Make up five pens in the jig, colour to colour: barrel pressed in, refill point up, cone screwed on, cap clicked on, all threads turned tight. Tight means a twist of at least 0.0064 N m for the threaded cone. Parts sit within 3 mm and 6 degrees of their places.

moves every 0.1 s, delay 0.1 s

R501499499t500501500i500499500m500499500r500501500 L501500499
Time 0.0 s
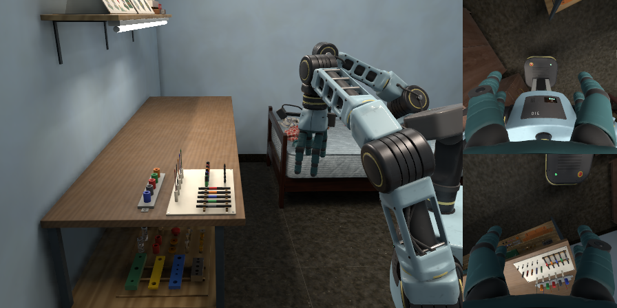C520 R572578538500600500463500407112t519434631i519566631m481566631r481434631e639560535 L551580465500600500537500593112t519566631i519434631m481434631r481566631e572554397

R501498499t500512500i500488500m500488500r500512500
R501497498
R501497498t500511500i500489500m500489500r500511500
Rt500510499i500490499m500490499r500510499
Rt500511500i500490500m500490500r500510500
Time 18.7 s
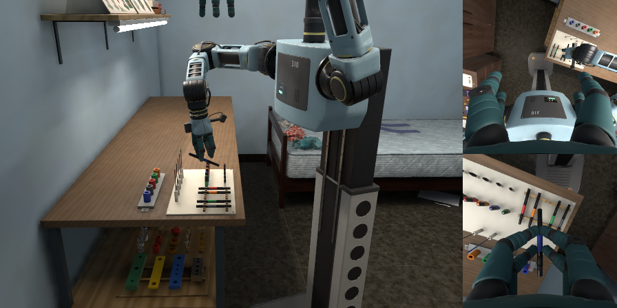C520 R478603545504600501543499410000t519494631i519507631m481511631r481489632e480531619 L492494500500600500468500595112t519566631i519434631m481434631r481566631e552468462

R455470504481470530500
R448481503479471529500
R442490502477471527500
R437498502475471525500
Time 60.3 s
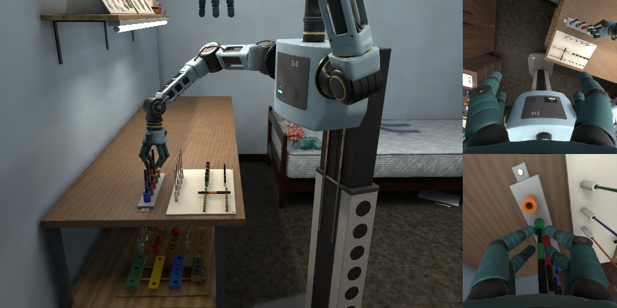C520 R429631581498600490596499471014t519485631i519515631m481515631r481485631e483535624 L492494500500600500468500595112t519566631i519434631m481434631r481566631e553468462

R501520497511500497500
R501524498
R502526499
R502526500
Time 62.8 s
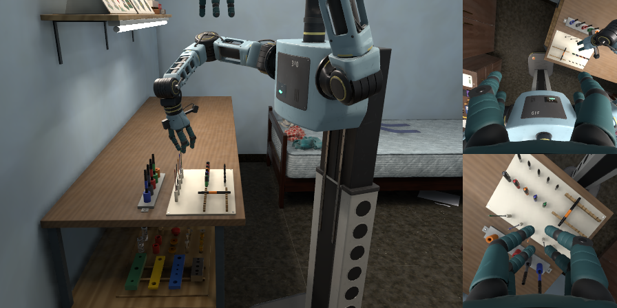C520 R467607562527595516551500414014t519485631i519515631m481515631r481484631e479525617 L492494500500600500468500595112t519566631i519434631m481434631r481566631e553468462

R553546474506537483500e488527482
R540558481503530486500e490534482
R528564487501524489500
R518561493500518492500
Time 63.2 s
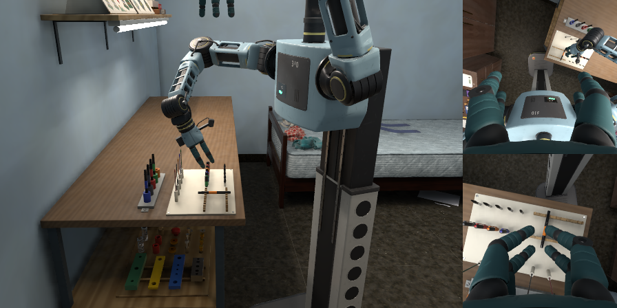C520 R482620554547588508516501401014t519485631i519515631m481516631r481484631e475533611 L492494500500600500468500595112t519566631i519434631m481434631r481566631e553468462

R511552497500513495500
R507535499
hold
hold
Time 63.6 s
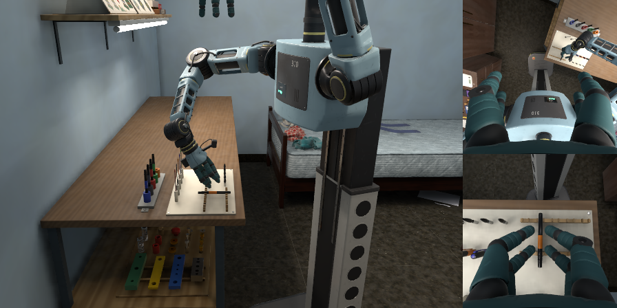C520 R486635552553585502503500400014t519485631i519515631m481516631r481484631e475541608 L492494500500600500468500595112t519566631i519434631m481434631r481566631e553468462

R502502499
hold
hold
hold
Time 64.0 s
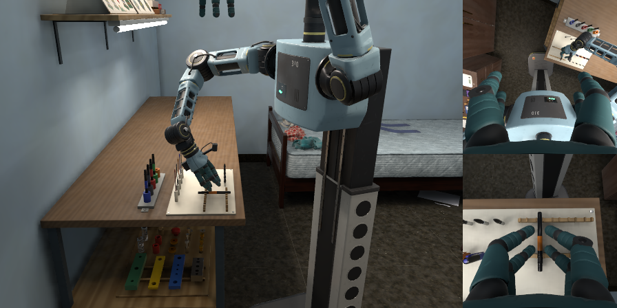C520 R486637552553585501502500400014t519485631i519515631m481516631r481484631e475541608 L492494500500600500468500595112t519566631i519434631m481434631r481566631e553468462

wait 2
R501506500500500499500
R501512499
R501515499
R500514499
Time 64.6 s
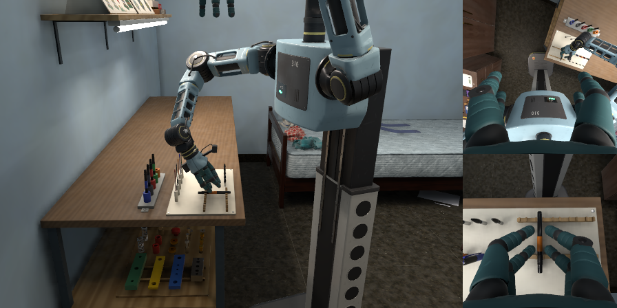C520 R486639552554584501502500400014t519485631i519515631m481516631r481484631e474543607 L492494500500600500468500595112t519566631i519434631m481434631r481566631e553468462

hold
hold
R501501500
hold
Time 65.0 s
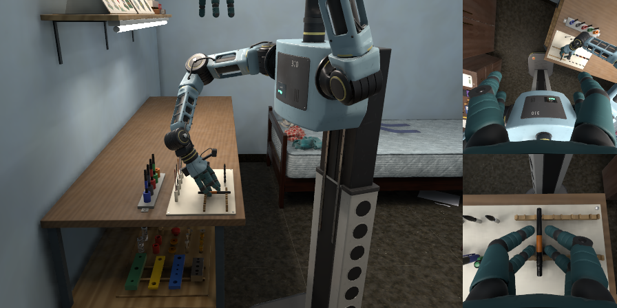C520 R486642552554584501502500400014t519485631i519515631m481516631r481484631e474544606 L492494500500600500468500595112t519566631i519434631m481434631r481566631e553468462

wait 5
Rt500505500i500495500m500494500r500506500
hold
Rt500505500i500495500r500506500
Rt500505500i500495500m500499500r500501500
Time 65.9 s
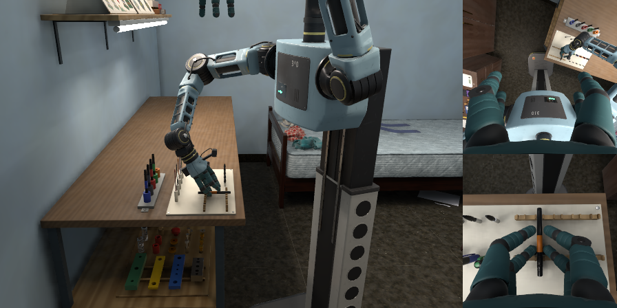C520 R486642552553584501502500400007t519489631i519512631m481512632r481488632e474544606 L492494500500600500468500595112t519566631i519434631m481434631r481566631e553468462

Rt500505500i500495500r500501499
Rt500505500i500495500
R502493500t500501499i500498499m500495498r500505498
R501480500t500503498i500494497m500490496r500510496
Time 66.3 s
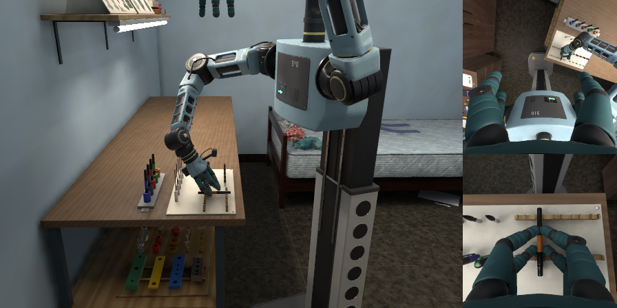C520 R486642552553584501502500400000t519494631i519507632m481512632r481488632e474544606 L492494500500600500468500595112t519566631i519434631m481434631r481566631e553468462

R500462502499497505500t500502498i500495497m500492497r500509497
R498444506499491512500t500504498i500492496m500489496r500511496
R496432510498483520500t500501500i500497499m500493498r500507498
R493425515496477527500e523460542
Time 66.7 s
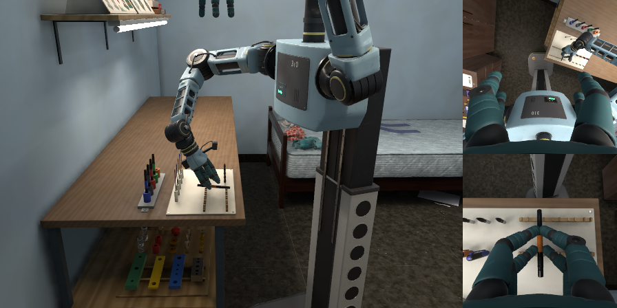C520 R485630553548588503506499400000t519494630i519506630m481511631r481490631e476535613 L492494500500600500468500595112t519566631i519434631m481434631r481566631e553468462

R489425519494473532500e533468550
R485429523491472534500t500502499e544479555
R476437527489471534500
R465447531486471533500
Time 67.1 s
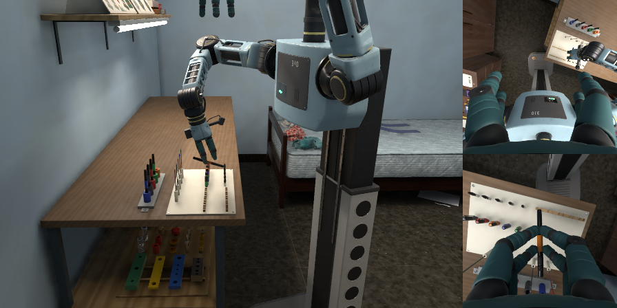C520 R481609559516599504533499406000t519493631i519507631m481511632r481489632e488527629 L492494500500600500468500595112t519566631i519434631m481434631r481566631e553468462

R456458536484470532500
R452470543482470531500i500497498
R448482548479470529500
R444493553477471528500
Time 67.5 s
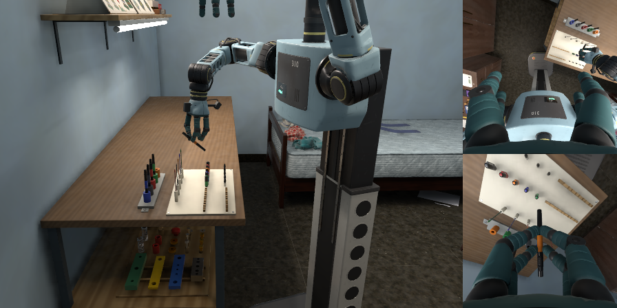C520 R467596570485598485561497421000t519493631i519506631m481511632r481489632e514536646 L492494500500600500468500595112t519566631i519434631m481434631r481566631e552468462

R438501556475471526500e566533512
R433507557473471525500i500497499e534518504
R433515554472472522500e501502500
R436528549472475519500e468488495
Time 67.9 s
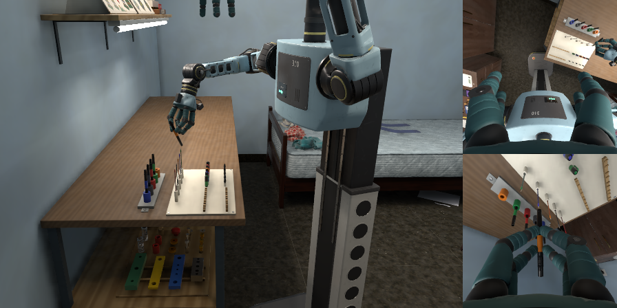C520 R448596584473584453584496445000t519493630i519507630m481511632r481489632e528543649 L492494500500600500468500595112t519566631i519434631m481434631r481566631e552468462

R445540542475480517500e445479489
R458552533480486514500e431476480
R471556524487491511500e431482473
R482553515493496509500e442496472
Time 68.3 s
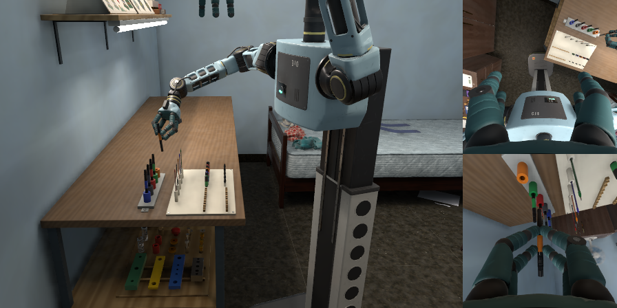C520 R433608594478563426595496468000t519493630i519507630m481511632r481489632e510536645 L492494500500600500468500595112t519566631i519434631m481434631r481566631e553468462

R490542508496498506500e458506476
R496527503
hold
hold
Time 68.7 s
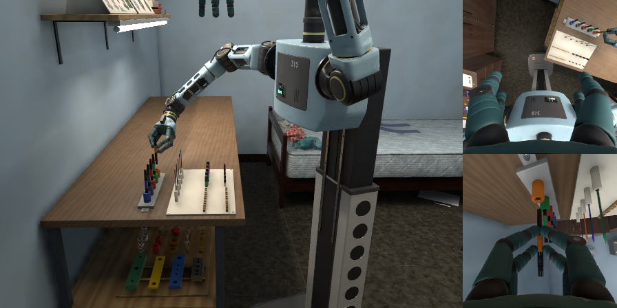C520 R429620597477558422596499471000t519493630i519507630m481511632r481489632e500537639 L492494500500600500468500595112t519566631i519434631m481434631r481566631e553468462

hold
hold
hold
hold
R501499499
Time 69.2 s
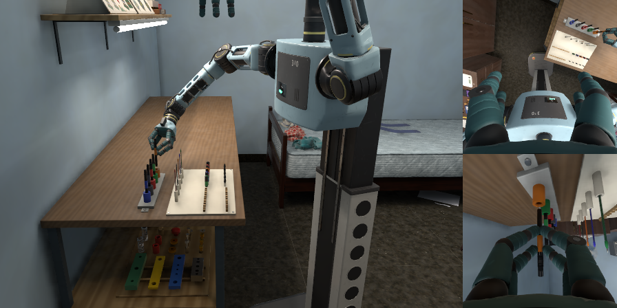C520 R429621597476558422596500471000t519493630i519507630m481511632r481489632e500538639 L492494500500600500468500595112t519566631i519434631m481434631r481566631e553468462

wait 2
R501500499501500499500
R500501499
R500504499502500498500
R500506499501500499500
R501510499e496508496
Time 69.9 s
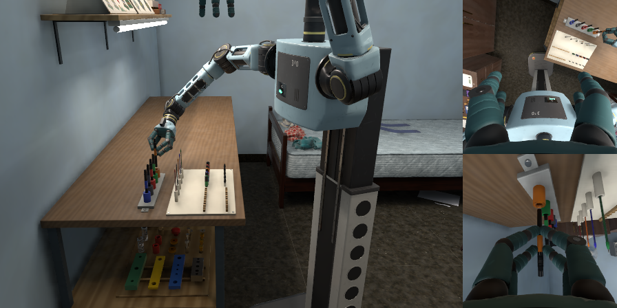C520 R429622597477559423596499471000t519493630i519507630m481511632r481489632e498538638 L492494500500600500468500595112t519566631i519434631m481434631r481566631e553468462

R502512499
R502513499
R502512500
R501509499
